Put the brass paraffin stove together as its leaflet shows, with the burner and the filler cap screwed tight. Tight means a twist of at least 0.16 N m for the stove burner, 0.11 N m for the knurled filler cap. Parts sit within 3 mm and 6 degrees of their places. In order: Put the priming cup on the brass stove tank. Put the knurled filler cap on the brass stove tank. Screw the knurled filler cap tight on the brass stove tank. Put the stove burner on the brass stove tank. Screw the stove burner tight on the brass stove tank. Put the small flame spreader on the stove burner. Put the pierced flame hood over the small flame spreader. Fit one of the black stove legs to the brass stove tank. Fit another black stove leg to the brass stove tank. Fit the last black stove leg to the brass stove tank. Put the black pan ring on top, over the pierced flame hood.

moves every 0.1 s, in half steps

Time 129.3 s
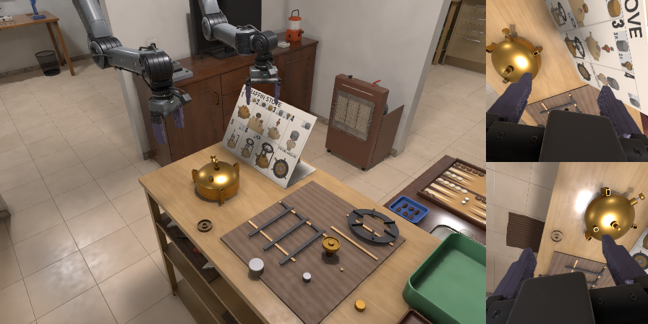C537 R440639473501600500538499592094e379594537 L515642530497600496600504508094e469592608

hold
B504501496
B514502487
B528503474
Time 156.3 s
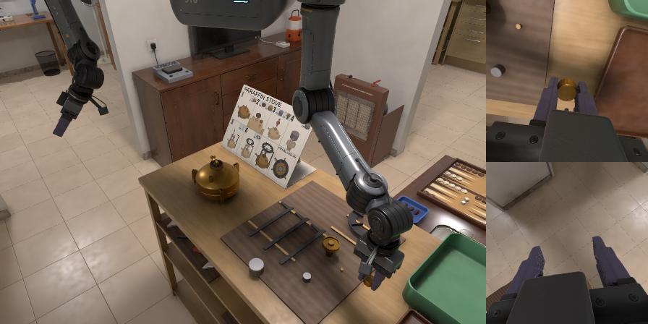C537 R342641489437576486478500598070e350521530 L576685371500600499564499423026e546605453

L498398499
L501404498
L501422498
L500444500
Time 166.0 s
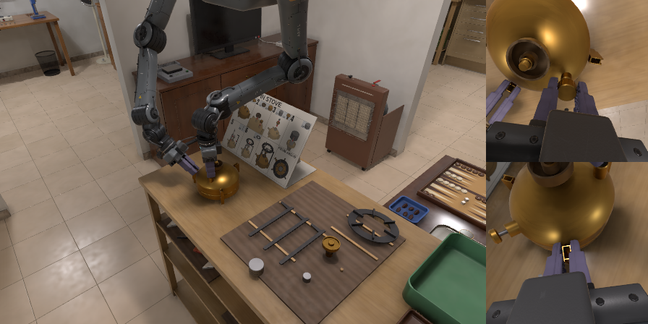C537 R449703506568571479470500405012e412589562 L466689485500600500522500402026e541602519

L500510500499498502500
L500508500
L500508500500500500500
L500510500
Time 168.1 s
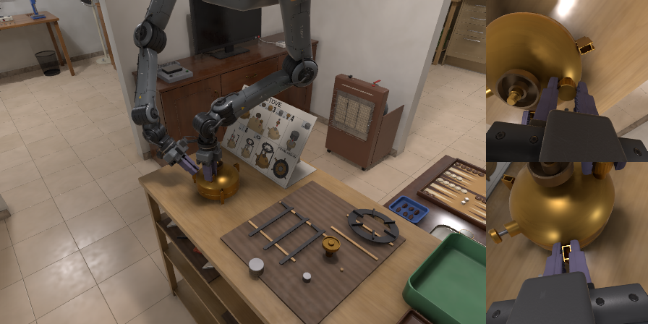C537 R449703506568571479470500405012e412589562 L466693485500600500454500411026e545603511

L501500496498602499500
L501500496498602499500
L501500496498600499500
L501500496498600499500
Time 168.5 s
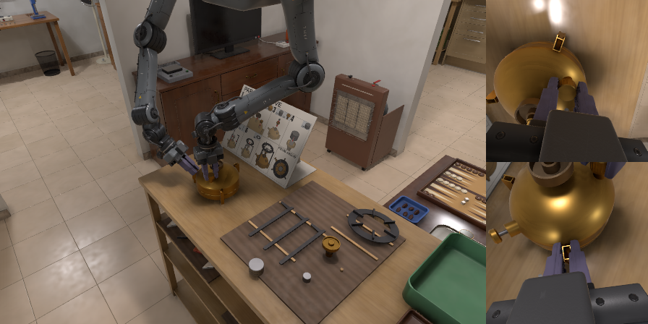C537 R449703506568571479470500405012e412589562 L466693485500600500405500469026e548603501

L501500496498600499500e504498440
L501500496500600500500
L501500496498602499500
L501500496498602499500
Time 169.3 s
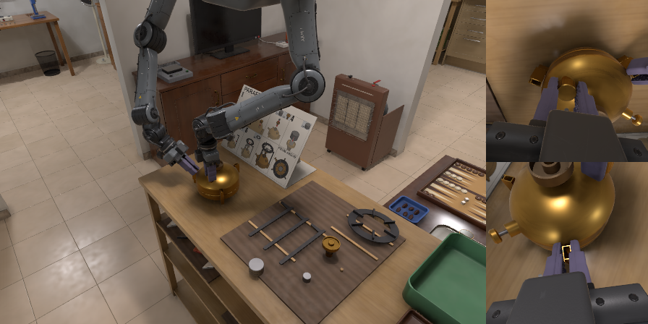C537 R449703506568571479470500405012e412589562 L466693485500600500467500594026e544600474

L501500496498600499500
L500500497497600500500
L500500497497600500500
L500500497498600499500
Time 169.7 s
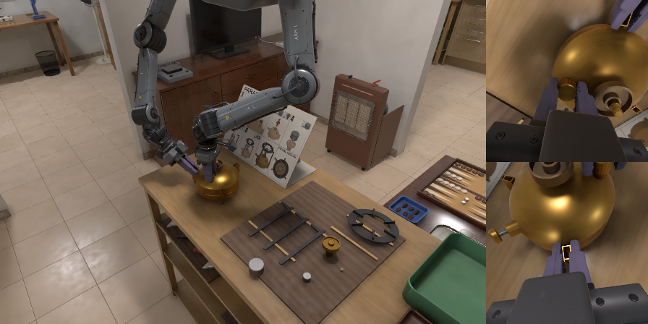C537 R449703506568571479470500405012e412589562 L466693485500600500541500591026e537596462

L500500497498602499500
L500500497498602499500
L500500497498600499500
L500500497500600500500
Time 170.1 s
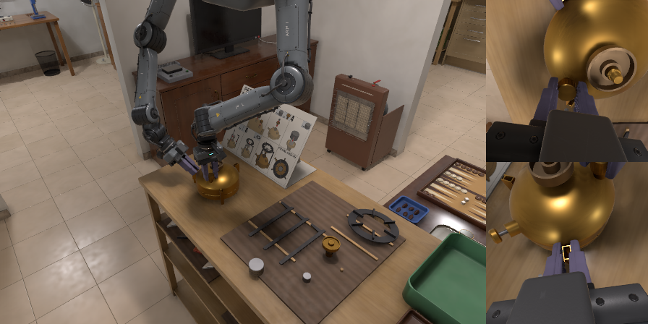C537 R449703506568571479470500405012e412589562 L466693485500600499593500536026e529591453

L500500497500602500500
L500500497498602499500
L500500497498600499500e457472471
L501500498500600500500
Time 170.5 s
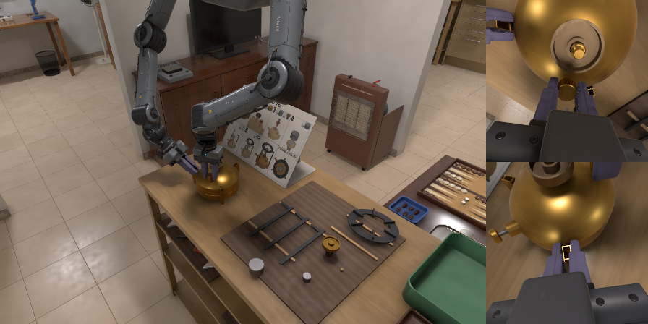C537 R449703506568571479470500405012e412589562 L466693485500600500592500461026e521586446

L501500498500602500500
L501500498498602499500
L501500498498600499500
L501500498500600500500
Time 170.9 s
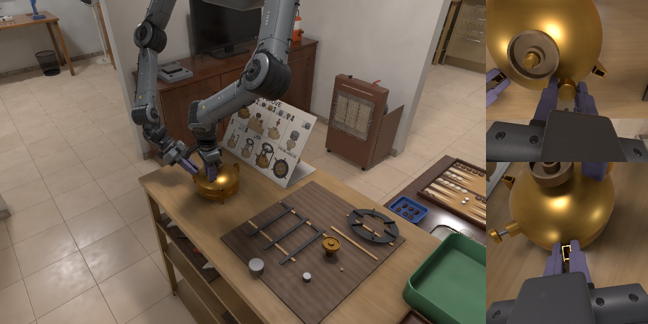C537 R449703506568571479470500405012e412589562 L466693485500600500538500408026e512580441

L501500498498594499500
L501500498498558499500
hold
hold
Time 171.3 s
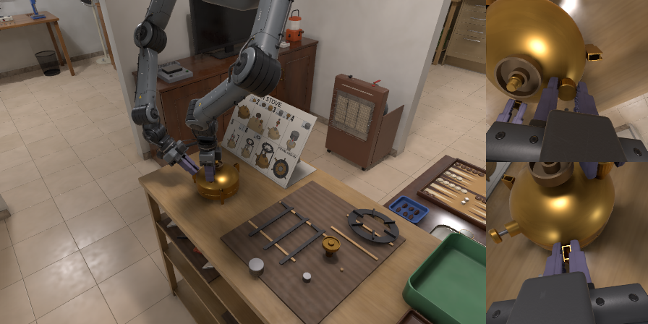C537 R449703506568571479470500405012e412589562 L466693485500600500494500400026e507577440

hold
L501500498500500500515
L501500498500500500507
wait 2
L501500498
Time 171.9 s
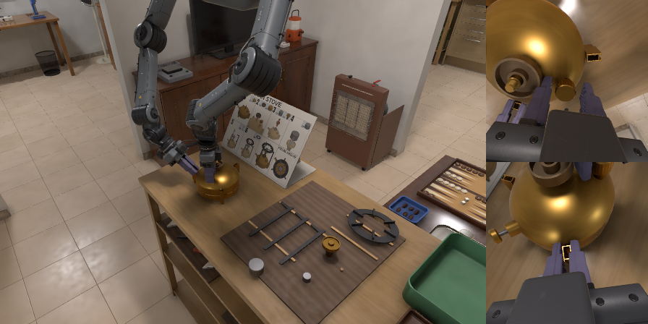C537 R449703506568571479470500405012e412589562 L467693484500600500494500400035e507577440

hold
hold
hold
L499500502500476500500
L499500502500436500500
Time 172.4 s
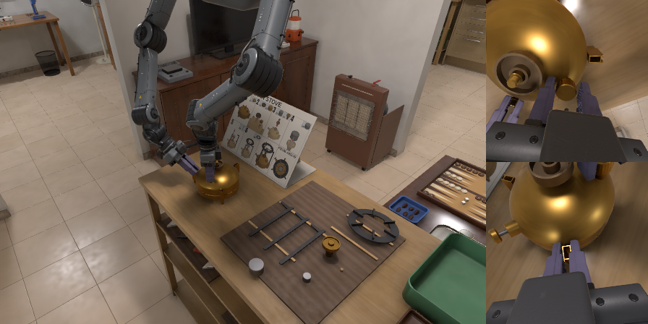C537 R449703506568571479470500405012e412589562 L466693485500600500502500400033e508577440

L500500500499410502500
L500500500499402502500
L499500502500402500500
L498500499500402500500
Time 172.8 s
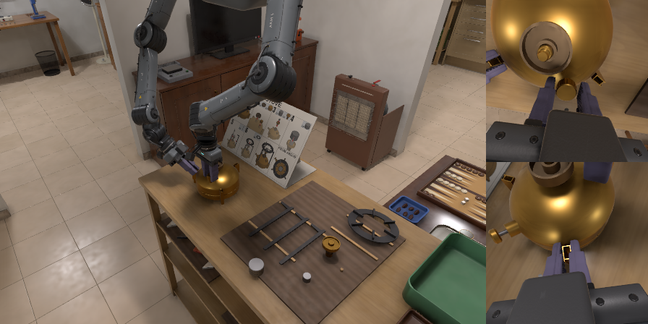C537 R449703506568571479470500405012e412589562 L466693485500600499568499427033e517583443

L498500499502402501500
L500500500500402503500e534520519
L500500500499402502500
L498500499500402500500
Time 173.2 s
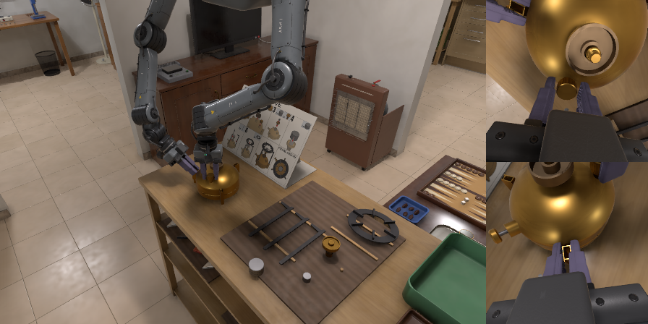C537 R449703506568571479470500405012e412589562 L466693484500600499600500504033e525588448

L500502500500402500500
L499500502500402500500
L500500500500402500500
L498500499499402502500
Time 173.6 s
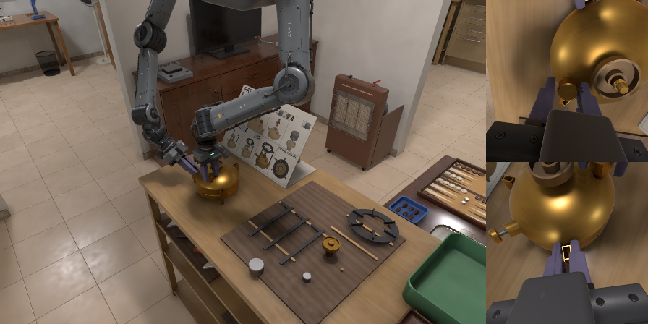C537 R449703506568571479470500405012e412589562 L466693484500600500569500572033e532593456

L500500500499402502500
L500500500500402500500
L500500500502402501500
L500500500499402502500
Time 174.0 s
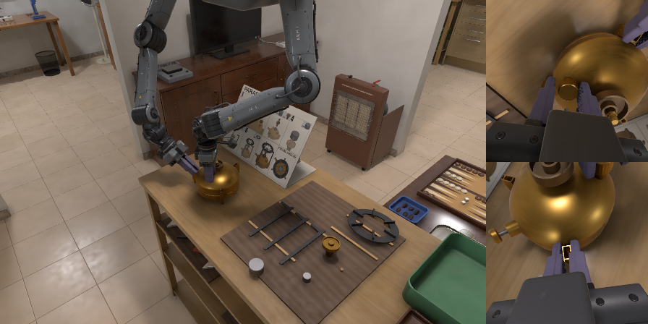C537 R449703506568571479470500405012e412589562 L466693484500600500509500600033e540598467

L500500500499402502500
L499500502499402502500e525514553
L500500500500402500500
L498500499500402500500
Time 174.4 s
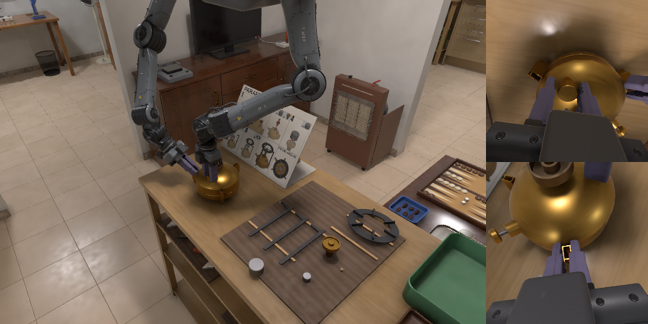C537 R449703506568571479470500405012e412589562 L466693484500600500430500571033e546601480

L500500500499402502500
L500500500499404502500
L502500501499404502500
L499500502499404502500e505502544
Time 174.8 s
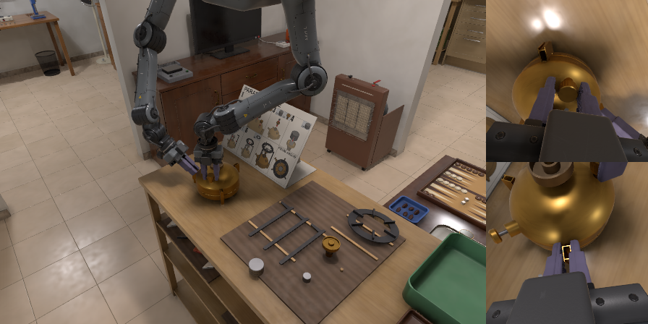C537 R449703506568571479470500405012e412589562 L467693484500600500400500503033e549603494

L499500502499426502500
L498500499499466502500
L500500500500492500500
hold
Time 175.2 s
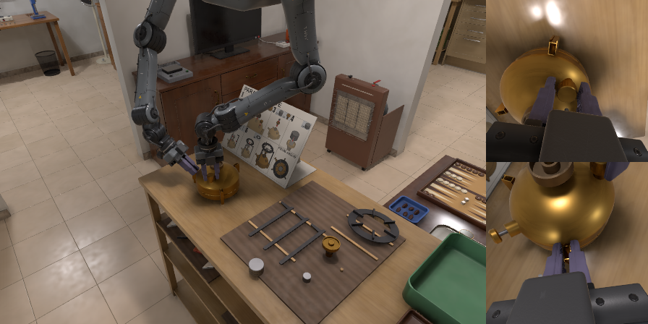C537 R449703506568571479470500405012e412589562 L467693484500600500403500478033e549603498

hold
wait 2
L498498499
hold
hold
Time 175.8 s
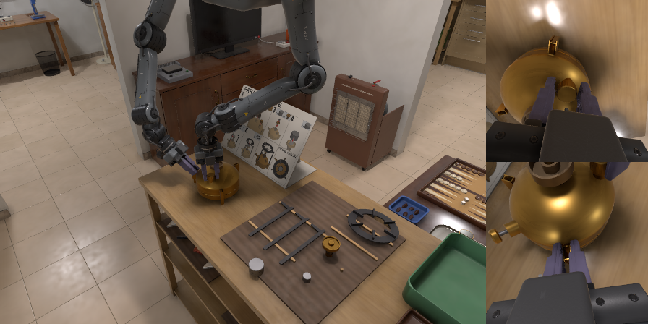C537 R449703506568571479470500405012e412589562 L467693484500600500402500478033e549603498

hold
L499500502500500500467
hold
L500500500
hold
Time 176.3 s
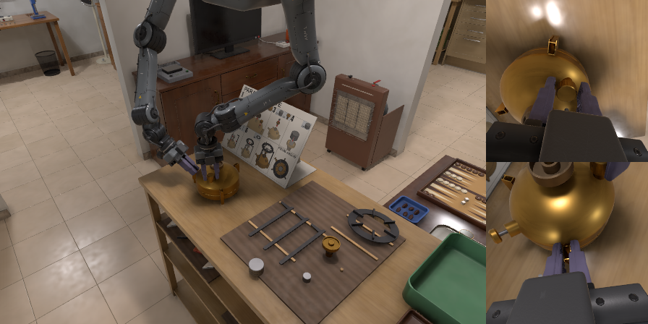C537 R449703506568571479470500405012e412589562 L467693484500600500402500478031e549603498

hold
hold
hold
hold
L500500500500526500500
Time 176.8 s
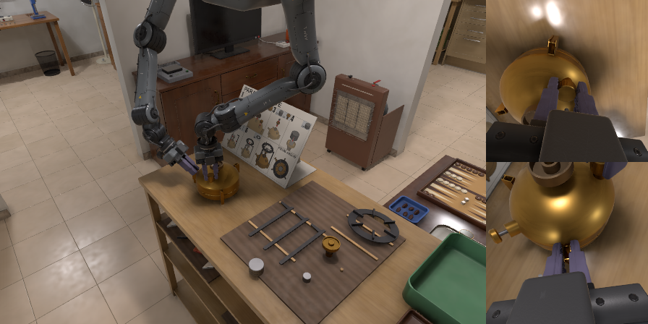C537 R449703506568571479470500405012e412589562 L467693484500600500402500478026e549603498

L500500500500568500500
L500500500500596500500
L500500500498604499500e494494434
L500500500498606499500
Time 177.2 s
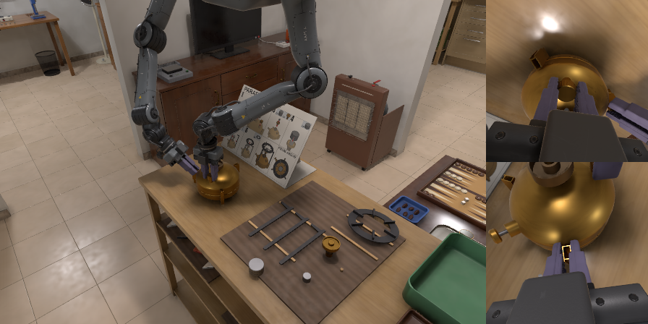C537 R449703506568571479470500405012e412589562 L466693484500600499414500551026e548602488

L501500498498606499500
L501500498498604499500
L501500498498606499500
L503500497498606499500
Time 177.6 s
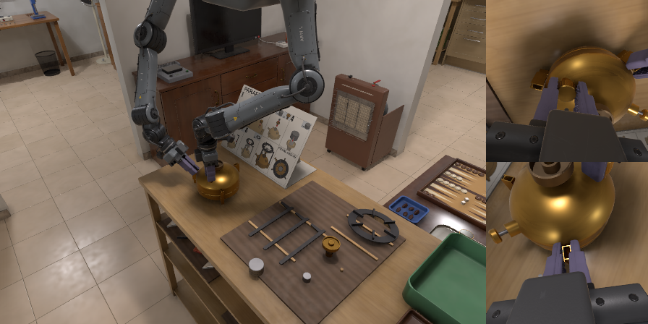C537 R449703506568571479470500405012e412589562 L466693485499600500478500598026e544600474

L503500497498606499500e465480433
L503500497498604499500
L501500496498604499500
L501500496497606497500
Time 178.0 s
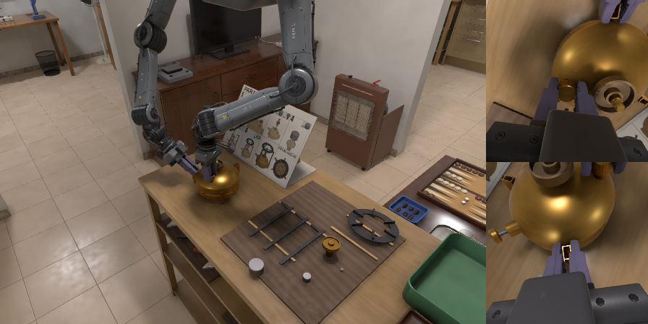C537 R449703506568571479470500405012e412589561 L466693485500600500556500583026e536595461

L502500494497606500500
L502500494497606500500
L500500494497606500500
L500500494498604499500
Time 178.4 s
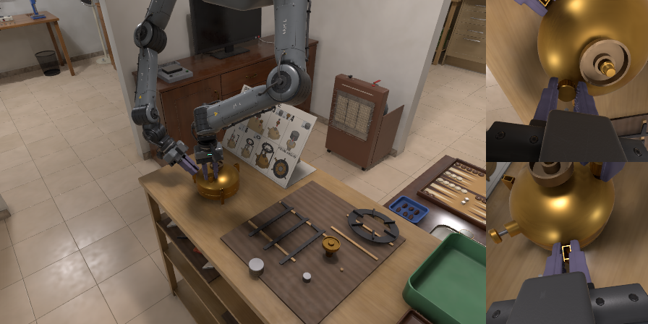C537 R449703506568571479470500405012e412589561 L466693485500600500597500526026e528590451

L500500494498604499500
L500500494497606500500
L500500494497606500500
L498500496498606499500
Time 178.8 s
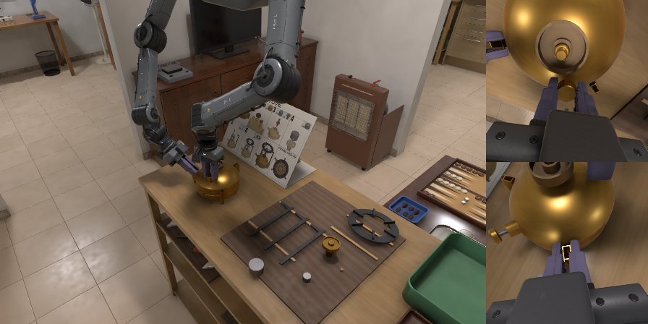C537 R449703506568571479470500405012e412589562 L467693485500600500585500448026e520585445

L498500496498606499500e452470477
L498500496499604502500
L497500497499604502500
L497500497498606499500
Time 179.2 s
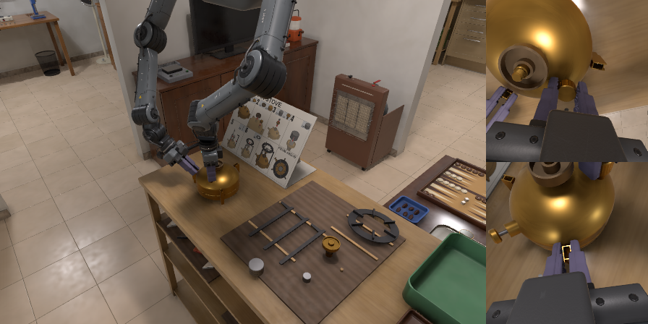C537 R449703506568571479470500405012e412589562 L467693485500600500521500402026e510579440

L497500497498606499500
L497500497500606500500
L497500500500606500500
L497500500500606500500
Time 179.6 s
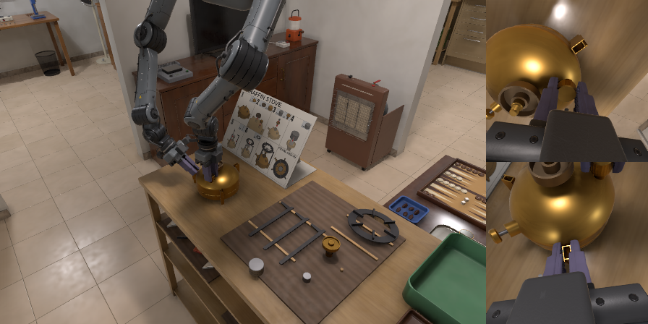C537 R449703506568571479470500405012e412589562 L467693484500600499443500418026e499572439

L498500499500606500500e466480500
L500500500500604500500e487492500
L500500500500604500500
L500500500500580500500
